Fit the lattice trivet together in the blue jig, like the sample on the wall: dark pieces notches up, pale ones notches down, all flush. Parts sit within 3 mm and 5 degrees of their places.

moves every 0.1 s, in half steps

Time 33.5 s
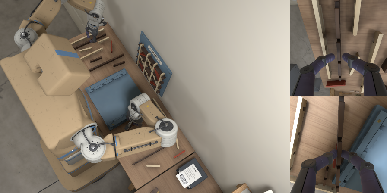C568 R519879359499600501417499555002t500492645i500510646e546782320 L453884490480598500553511416014t500516646i500485646e425781486

R465490539501462503500
R465492539502462501500
R465494539502460501500
R465496539502460501500
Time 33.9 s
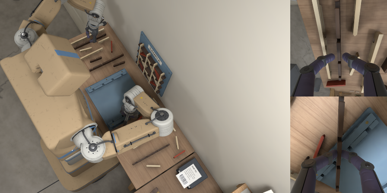C568 R512878368498600501404498529002t500492645i500510646e543781330 L453884490480598500553511416014t500516646i500485646e425781486

R465496539502460501500
R465496539503460502500
R465498539504462501500
R463498541504462501500
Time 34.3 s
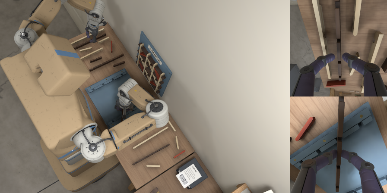C568 R505878377497600502400497502002t500492645i500510646e538781339 L453884490480598500553511416014t500516646i500485646e425781486

R463498541503460499500
R465498539502460501500
R466500537502462501500e468496541
R466500537504462501500e467492538
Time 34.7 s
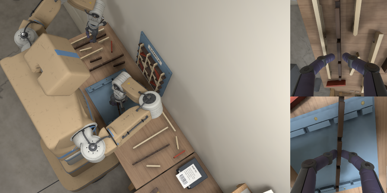C568 R498878385496600501404496473002t500492645i500510646e531781349 L453884490480598500553511416014t500516646i500485646e425781486

R466502537504460501500
R466504537504462501500
R470508531503468499500
R479510520503474499500
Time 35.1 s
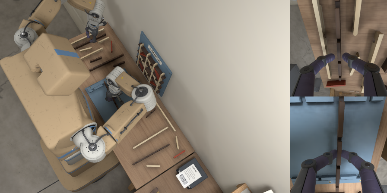C568 R491880393495600502414497450002t500492645i500510646e524781356 L452884490480598500553511416014t500516646i500485646e425781486

R490506508502484501500
hold
R499498497
hold
hold
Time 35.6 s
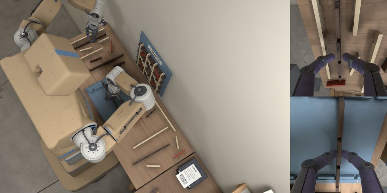C568 R490881394494600502416496446002t500492645i500510646e523782357 L453884490480598500553511416014t500516646i500485646e425781486

R501500498 L499502497
R503504499499500502500 L501506496
R502508497 L499506494
R501510496 L498506496
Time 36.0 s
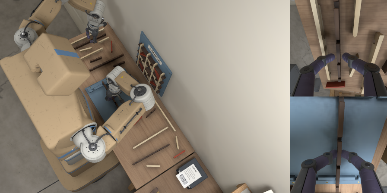C568 R491882394493600502416495446002t500492645i500510646e523782357 L453885490480598500553511416014t500516646i500485646e426782485

R501510496 L498504496
R499510497 L498504496
R499508497 L498504496
R501504496 L497504498
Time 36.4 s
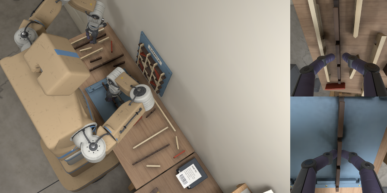C568 R491885394493600501416495446002t500492645i500510646e523784357 L452887490480598499553511416014t500516646i500485646e426783485

L497504498
R499502497497500498500 L498506496
R498504499495500497500 L498506496
R497504498495500497500 L497506498
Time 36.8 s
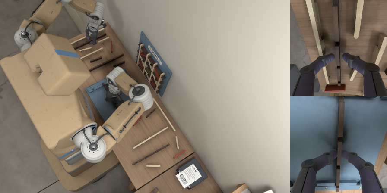C568 R491886394495600500416495446002t500492645i500510646e521785358 L452889490479598499553511416014t500516646i500485646e426784485

R497502498495500497500 L497502498
hold
hold
hold
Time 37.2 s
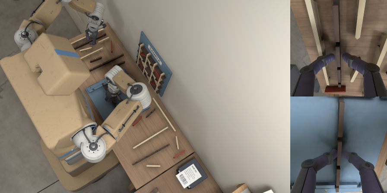C568 R491886394496600497416495446002t500492645i500510646e519785360 L452890490480598499553511416014t500516646i500485646e426785485

hold
Rt500519490i500470481
R501498496
hold
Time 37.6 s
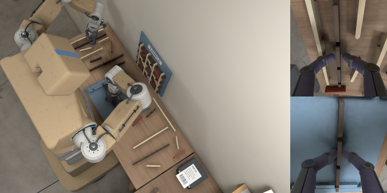C568 R491886394496600497416495446002t500491645i500510646e519785360 L452890490480598500553511416014t500516646i500485646e426785485

R501498496
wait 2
Rt500511495i500482492 L499498497t500495500i500505500
Rt500501500i500498500
Rt500498500i500502500 Lt500494500
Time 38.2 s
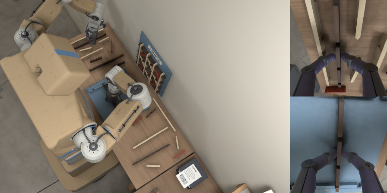C568 R491886394496600497416495446003t500490646i500510646e520785360 L452890490480598500553511416008t500512646i500487647e426785485

Rt500496500i500504500 L498494496t500494500i500505500
L499478494t500496498i500505498
R501496496 L503462492t500489494i500517491
R503484492t500498500i500502500 L512450479501492498500t500483490i500528484
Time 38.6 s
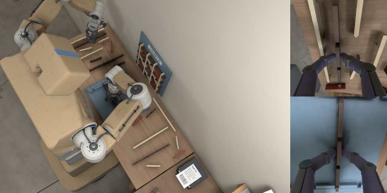C568 R491886394496600497416495446010t500487646i500514646e520785360 L452886490480598500553511416003t500509646i500489646e425783486

R506472487502498501500t500498500 L518448462502482497500t500480489i500530483
R519472472502488501500t500498500 L529458442502472497500
R533476454501478503500i500501500 L539466427502464497500
R542484441501470503500t500499500 L546476420502460497500
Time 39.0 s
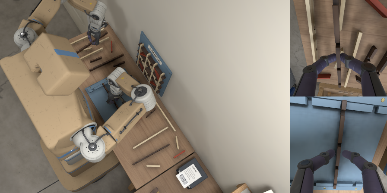C568 R495882389495600498420495440014t500484646i500515646e525781355 L458878480483598498567510427002t500509645i500490646e426779485

R547488433499464504500 L548482417503458495500
R548492431499462504500 L545488417502458497500
R548494431499462504500e540478447 L545490417501460496500e544496477
R547496433499462504500 L545490417501460496500e548494472
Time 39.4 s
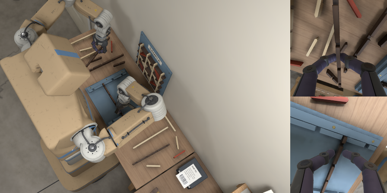C568 R505880376493600497439493421015t500484646i500515646e535777344 L468876463487599495586509450002t500509645i500490646e434779481

R548496431501462503500 L545490417501460496500e548498472
R548498431502462504500 L547494416501458496500
R547500433501462506500e534500431 L545496417501460496500
R547500433501462506500e533516421 L544496419499460497500
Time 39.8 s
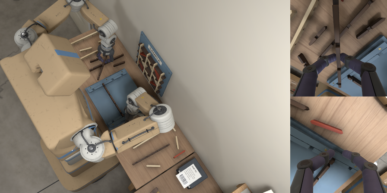C568 R515880362491600496463493407015t500484646i500515646e542774331 L478875446491599493597507477002t500509645i500490646e444780475

R547500433502462504500e530524415 L546496420499460497500
R547500433502462504500e527522412 L546496420499460497500
R548500431501462503500e519520417 L544498419499460497500
R550500432502462504500e511516418 L545500417498458496500
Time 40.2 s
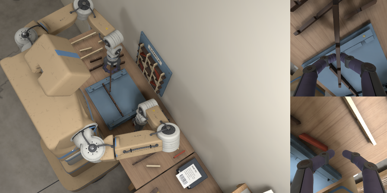C568 R525880348489599495489494401015t500484646i500515646e548778312 L488874429495599491600506505002t500509645i500490646e453783466

R547504433502462504500e507512425 L543504421498458496500e544504445
R545500436502462504500 L544502423497460498500
R545500436502462504500e499504437 L544502423497462498500
R545502436502462504500e496512437 L540510426497462498500
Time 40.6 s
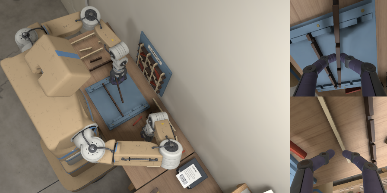C568 R535881334487599494517496401015t500484646i500515646e549779296 L498876413499599488594505533002t500509645i500490646e462785453

R545504436502462504500 L536512435497466498500
R545504439502464504500 L523518455497472498500
R540506443502466504500e493510460 L511522476497482498500
R528506458502474504500e496516471 L503514492499490497500
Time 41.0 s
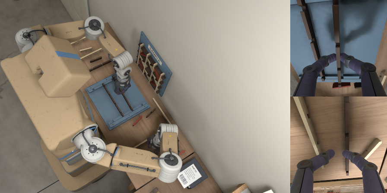C568 R545883321485599492541499409015t500484646i500515646e547781285 L504880402502599486585506552002t500509645i500490646e465790445

R516508472501482503500e494510487
R508506488500490500500
hold
hold
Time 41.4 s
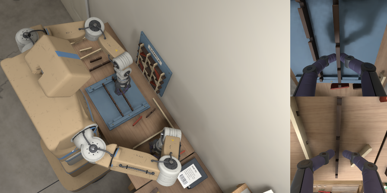C568 R548885318485598492549500413015t500484646i500515646e546782283 L504881402503599487585505553002t500509645i500490646e465791445

hold
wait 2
R495496504 L493498503
hold
hold
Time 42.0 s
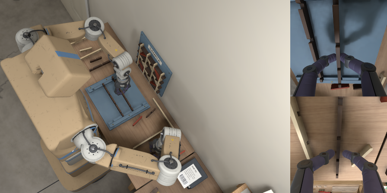C568 R547885318485599492549500413015t500484646i500515646e547782283 L504881403503599487585505553002t500509645i500490646e465791445

hold
hold
R496500499
R496504499 L496500502
R494506498 L496502502
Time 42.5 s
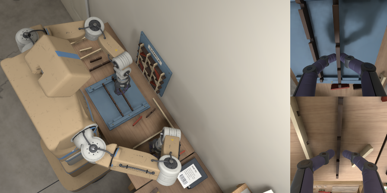C568 R547885318485599492549500413015t500484646i500515646e547783283 L504881402503599487585505553002t500509645i500490646e465791445

R494508498 L497504501498498499500
R496506499 L498504499
R496504502 L497506501
R496502502 L497510501
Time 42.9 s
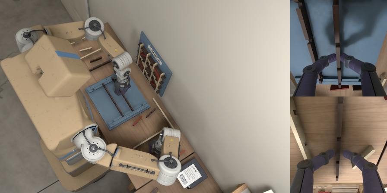C568 R547887318485598491549500413015t500484646i500515646e547784284 L504883403503599486584505554002t500509645i500490646e465792445

R496502499 L496510499
R496502499 L497506498
R496502499 L497502498
R496502499 L497502501498500499500
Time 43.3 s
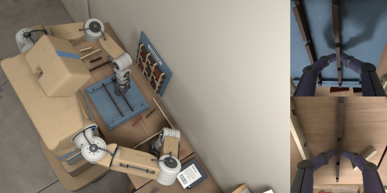C568 R547888318485599492549500413015t500484646i500515646e547784284 L504885402503599486584505554002t500509645i500490646e465793445

R496502499 L496504502497500498500
R496502499 L496504502495500497500
R496502499 L494504501495500497500
R497502501 L494504501497500498500
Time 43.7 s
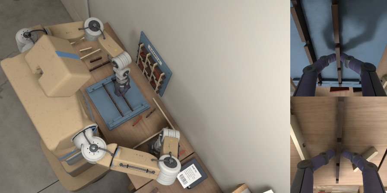C568 R546890318485599491549500413015t500484646i500515646e547785284 L504885402505598483584505554001t500509645i500490646e464794447

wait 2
R497496501
hold
L494500501
L496494502
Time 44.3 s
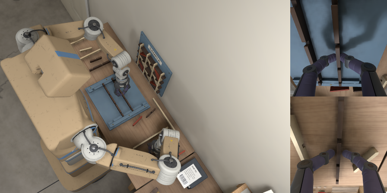C568 R546890318485599491549500413015t500484646i500515646e547785284 L504885402505598482584505554002t500509645i500490646e463794448

L496488502
L497482501
L496482499
L496484499
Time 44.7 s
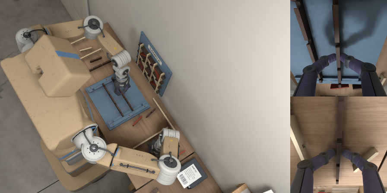C568 R546890318485599491549500413015t500484646i500515646e547785284 L504883403505598483584505554002t500509645i500490646e463793448

L497488501
hold
hold
hold
hold
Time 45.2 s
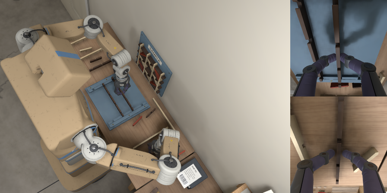C568 R546890318485599491549500413015t500484646i500515646e547785284 L504882403505598482584505554002t500509645i500490646e463792449

L497498501503502502500
L499500502507502504500
L498502499
L498506499
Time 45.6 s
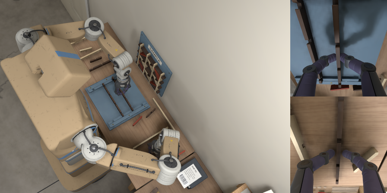C568 R546890318485599492549500413015t500484646i500515646e547785284 L504882403503599485585505553002t500509645i500490646e465792446

L497510501
L497510501
L497506501
L498502499
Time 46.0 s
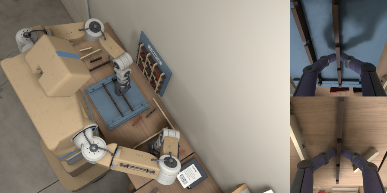C568 R546890318485599491549500413015t500484646i500515646e547785284 L504885403503599485585505553002t500509645i500490646e465793445

L497502501499500497500
L496504499495500497500
L494504501493498496500
L494504501495500497500
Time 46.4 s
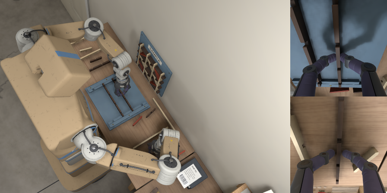C568 R546890318485599491549500413015t500484646i500515646e547785284 L504886403505598482584505553002t500509645i500490646e464795447

L496502502497500498500
hold
hold
Rt500503500i500497500 Lt500483491i500525487
R497498501t500505500i500495500 Lt500493497i500511496
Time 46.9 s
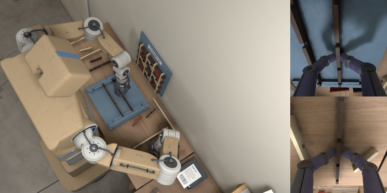C568 R546890318485599492549500413014t500484646i500515646e547785284 L504886403506598481585505553002t500509645i500490646e463795448

Lt500501500i500499500
R497492501t500505500i500495500 Lt500503500i500498500
R496478502t500505500i500495500 Lt500504500i500496500
R495464504t500503499i500495498 L496496502
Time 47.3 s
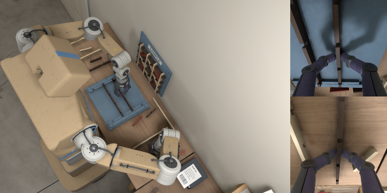C568 R546888318485599492549500413005t500489647i500511647e547784284 L504886403506598481585505553008t500512646i500488646e463795448

R491454518500508500500t500510494i500483491 L493484503
R486450536498516499500t500518490i500472484 L490472508500498500500t500502500
R478456558498526499500t500520489i500471483 L484470516503488499500t500502500i500499500
R475466574498534496500i500471483 L478476526503478499500t500502500
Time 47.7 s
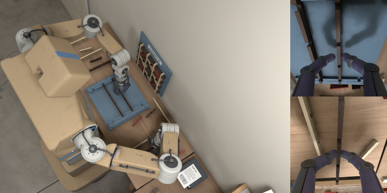C568 R544880325485599493539499408002t500491645i500509646e547780286 L503882404507598483583504556013t500515646i500485646e462793451

R472476582498538496500 L470484531504470501500i500499500
R470482585499540497500 L467490536504464501500
R471488584499540497500 L465494534506462499500
R471490584499540497500e503500572 L464496536506462499500
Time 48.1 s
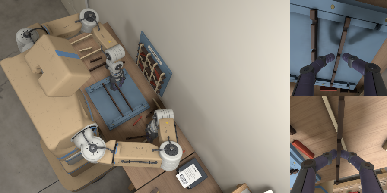C568 R539876342486599496512497401002t500491645i500509646e549781299 L497880412511599488567502574015t500516646i500485646e457793458

R471492584499538497500 L466496537504462498500
R471492587501538498500 L465498539504462498500
R470494585501540498500 L465500539504462498500e478496529
R471494584501540498500 L466500537502462497500e481486526
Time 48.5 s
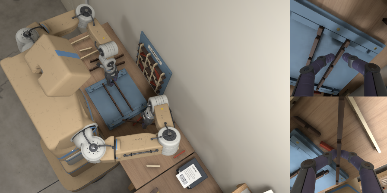C568 R533875360487599499484497401002t500491645i500509646e548782313 L490880420515599494544499590015t500516646i500485646e452793465

R471496584499538497500 L466498537502462497500e479488524
R471496584499538497500 L467498536502464497500e478494522
R470498585501540498500 L464502536503462495500e476500525
R471500584500540500500 L466502537502462494500
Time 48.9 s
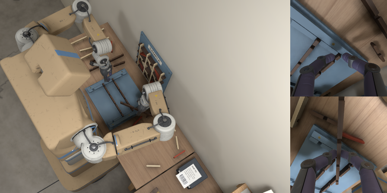C568 R528875378488599502458497409002t500491645i500509646e544784328 L484881427519598500519496598015t500516646i500485646e448792470

R471500587500540500500 L466502537502462494500
R471500587503540499500 L466502537502462494500e475496524
R471502584503538499500 L466502537501462491500e477488521
R473506580502538501500 L467502536501464491500e476490522
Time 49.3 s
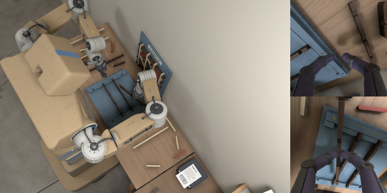C568 R522876396489599505434496425002t500491645i500509646e536787342 L477882436523597506491496599015t500516646i500485646e442791475

R474510579502536501500 L467502536499464490500
R477514567501532498500 L468504534498464492500
R483518544501526498500 L468504534499462490500
R490520522503518499500 L468506534499464490500
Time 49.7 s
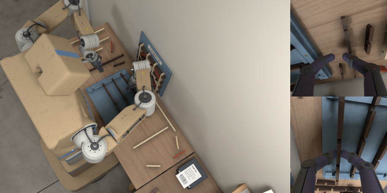C568 R518879410490599507418496442002t500491645i500509646e525791354 L471883444527595512465498594015t500516646i500485646e435792480

R497514505503510499500 L473510526499470490500
L482512517500476493500
L491506506501486496500
L496500499
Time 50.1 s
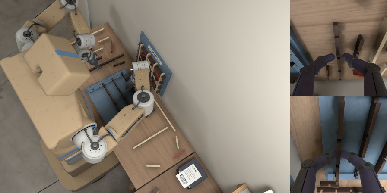C568 R517881411490599509416496446002t500491645i500509646e524792355 L467885448530594517449501586015t500516646i500485646e431795482

L497498498500498500500
hold
hold
L501496496
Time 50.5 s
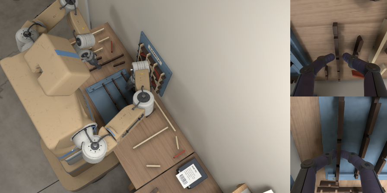C568 R517881411490599509416496446002t500491645i500509646e524792355 L467885449530594517448501586015t500516646i500485646e430795482

R499498494
R501498491
hold
hold
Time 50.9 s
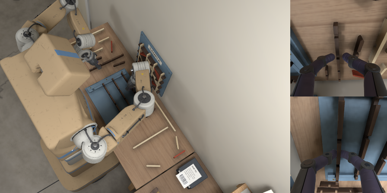C568 R518882411490599509416497446002t500491645i500509646e525792354 L467885448530594517448501586015t500516646i500485646e431795482

hold
L499498497
R499498497 L501500496
R499502497497500501500 L504502493503500499500
R498506496 L504502493
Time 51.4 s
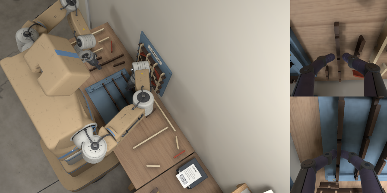C568 R518882411490599508416496446002t500491645i500509646e524793355 L468886448530594518448500586015t500516646i500485646e431796481

R498508496 L502504497502500501500
R498508496 L501504498
R499508497 L499504497
R499506497 L499504497
